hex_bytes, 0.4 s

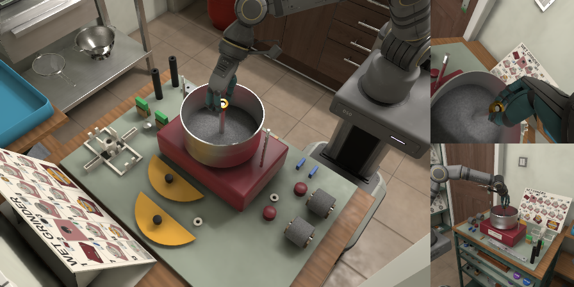R 17 585 537, 1 100 1, -64 2 -77, 21, tips 13 17 105, 18 50 106, 4 50 106. Base. Camera 828, 0 81 59, 100 0 0

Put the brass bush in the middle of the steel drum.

7F280A8DE801AF280FEBA800800800800800800800800800800800800
